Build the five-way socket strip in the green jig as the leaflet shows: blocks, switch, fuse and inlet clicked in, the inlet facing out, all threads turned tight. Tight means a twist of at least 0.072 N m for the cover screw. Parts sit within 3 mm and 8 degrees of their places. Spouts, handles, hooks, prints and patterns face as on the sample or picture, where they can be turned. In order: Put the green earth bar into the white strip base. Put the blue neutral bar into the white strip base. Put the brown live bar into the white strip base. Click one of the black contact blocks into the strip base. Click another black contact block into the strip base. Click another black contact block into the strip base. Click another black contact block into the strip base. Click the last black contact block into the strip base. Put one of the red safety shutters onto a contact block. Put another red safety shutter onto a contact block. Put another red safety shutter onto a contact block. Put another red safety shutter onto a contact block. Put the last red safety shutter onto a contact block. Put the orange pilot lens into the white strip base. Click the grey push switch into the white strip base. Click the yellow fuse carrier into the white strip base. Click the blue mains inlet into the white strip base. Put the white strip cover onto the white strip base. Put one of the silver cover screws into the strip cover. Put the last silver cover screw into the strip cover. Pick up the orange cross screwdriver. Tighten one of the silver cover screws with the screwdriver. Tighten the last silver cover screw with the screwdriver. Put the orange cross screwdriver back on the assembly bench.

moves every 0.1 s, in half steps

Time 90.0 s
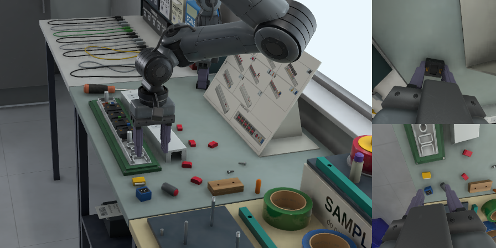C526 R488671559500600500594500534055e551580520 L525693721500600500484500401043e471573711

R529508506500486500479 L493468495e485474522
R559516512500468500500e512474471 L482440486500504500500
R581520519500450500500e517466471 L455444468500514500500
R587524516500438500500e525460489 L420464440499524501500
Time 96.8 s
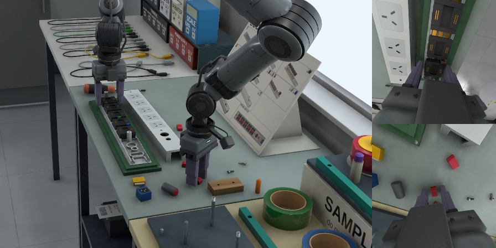C526 R516693566500600500555500583034e552577515 L451687663499600500406499466055e434566721

hold
hold
hold
hold
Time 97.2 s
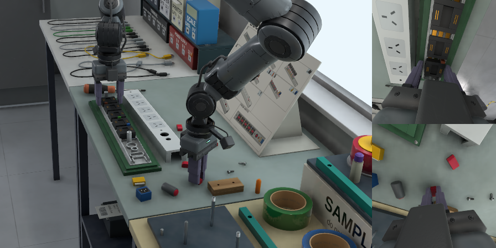C526 R516693566500600500555500583013e552577515 L451687663499600500406499466055e434566721

hold
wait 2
R494468505 L500462500
R485440516500502500500 L500426500501500499500
R460444546500514500500 L501422501
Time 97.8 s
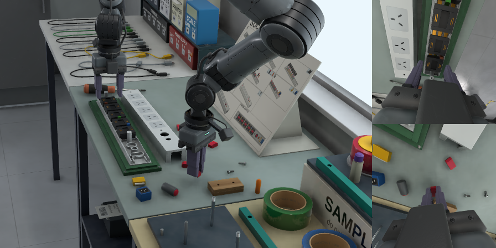C526 R515688566500600500556500583012e553576514 L451681663500600500406499466055e431560723

R429462571500526500500e486536571 L501438501
R416476586500532500500 L499466501
R415484589500536500500 L499490501
R417486584497538500500
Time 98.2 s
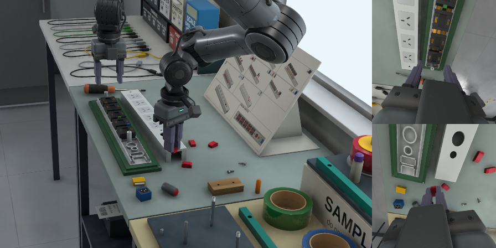C526 R498680584500600500574500568012e547586532 L451670663500600500406500466055e428555725

R416486586500538500500e448536613
R415486589500538500500e460504635
R418488586500536500500e458484642 L500500500
R422492580500532500500e444494614
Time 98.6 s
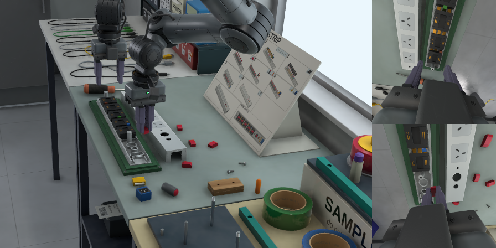C526 R479677603500600500590500545012e536589559 L451670663500600500406500466055e428555725

R428500572500524500500e433510578
R452518545500514500500
R480530520e471518504
R498522504e491514490
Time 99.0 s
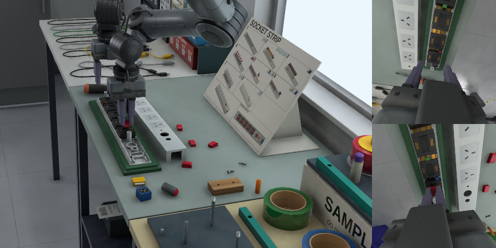C526 R468680614500600500594500534012e524592570 L451670663500600500406500466055e428555725

R501508499
hold
hold
hold
hold
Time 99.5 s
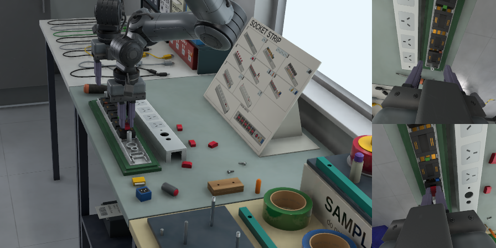C526 R468681614500600500594500534012e524592569 L451670663500600500406500466055e428555725

hold
R500502500
R500506500
R499508499
R499508499
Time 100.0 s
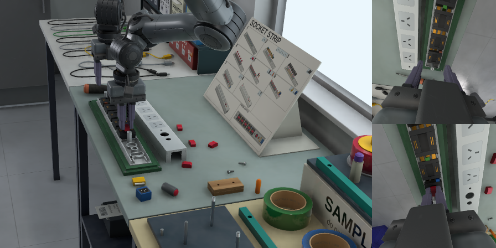C526 R468682614500600500594500534012e524593569 L451670663500600500406500466055e428555725

R500508500
R500508500
R500506500
hold
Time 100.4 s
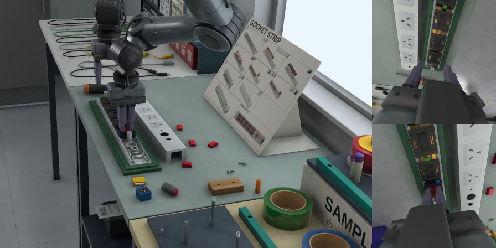C526 R468684614500600500594500534012e523593568 L451670663500600500406500466055e428555725

R500502500499500501500
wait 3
R500500500500500500512
hold
hold
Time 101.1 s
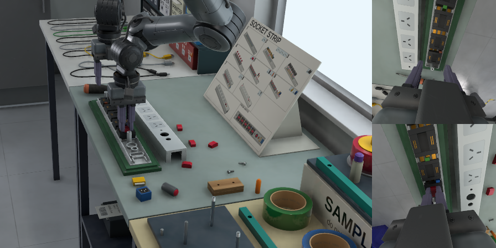C526 R468684614500600500594500534012e523593569 L451670663500600500406500466055e428555725

hold
hold
hold
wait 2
R503474492 L529504488500502500479
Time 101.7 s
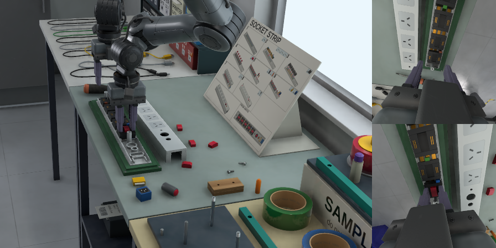C526 R468683613500600499594501534024e523593569 L451671663500600500406500466055e428555725

R507448478e526486493 L561510472500504500500
R523446448e550468490 L589512458500506500500
R532456418e573448489 L599514452500510500500
R532464407500500500500e574440490 L603516451500512500500
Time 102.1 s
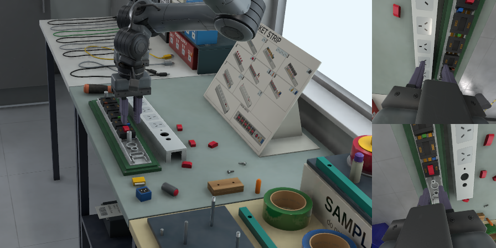C526 R473672600500600500594500534024e534586567 L471673654500600500404500472037e444567721

R531470414e559456477 L605516452501510501500
R522478435e539478468 L603514454501510501500
R514486455 L602514452500510500500
R507494478 L595516456500510500500e585524445
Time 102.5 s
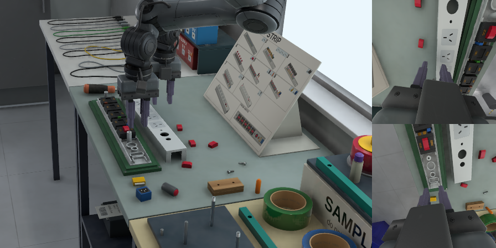C526 R478667587499600500594500534024e544580561 L494677643500600500402500479034e466578710

L584518462500508500500
L557522474
L528526486
L509518495
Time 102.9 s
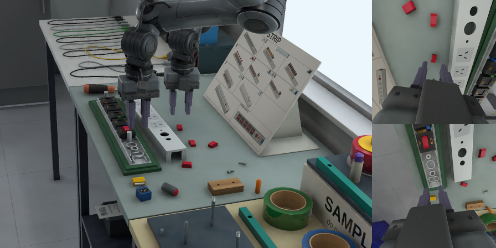C526 R478667587499600500594500534024e544580560 L505682638500600500402500482034e477581701

hold
R500500500
L499500501
hold
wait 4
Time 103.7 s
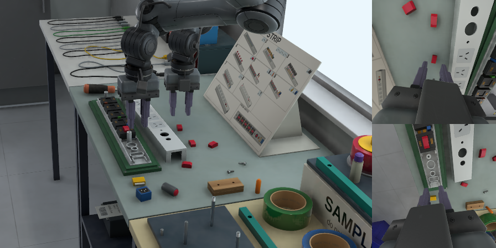C526 R478667587499600500594500534024e544580560 L505682639500600500402500482034e477582701

L500516500
L501534499500502500500
L500542497
L500542497
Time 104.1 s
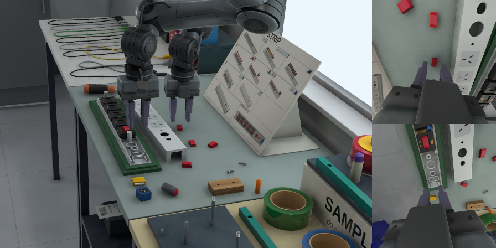C526 R478667587500600500594500534024e544580560 L506688638500600500402500483034e477584699

L500532497
L501518499
L500508500
hold
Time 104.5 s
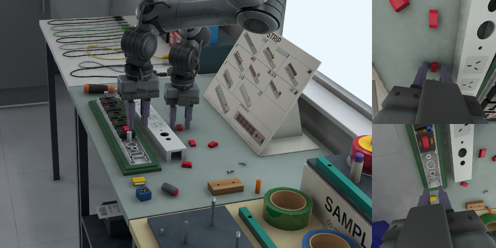C526 R478667587500600500594500534024e544580560 L506693638500600500402500483034e477586697

hold
L500500500500500500466
hold
hold
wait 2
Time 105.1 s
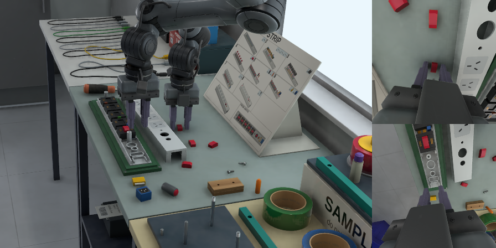C526 R478667587500600500594500534024e544580560 L506693638500600500402500483024e477586697

hold
hold
hold
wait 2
L497462500
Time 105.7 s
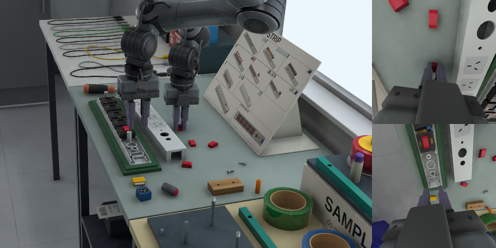C526 R478667587500600500594500534024e544580560 L506693638500600500402500483012e477586697

L490428498e503474524
L454430490500494500500e492482524
L411448475500488500500
L382472466501486501500
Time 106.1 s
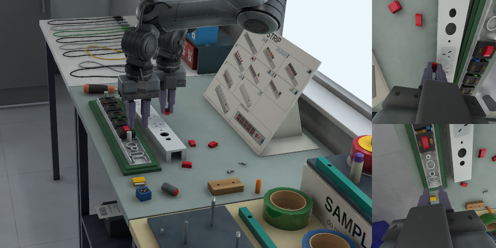C526 R478667587499600500594500534024e544580560 L492678634500600500403500477012e473583703

L376490466501484501500
L382500466500484500500
L393504470500488500500e453520499
L423514480500492500500e472512498
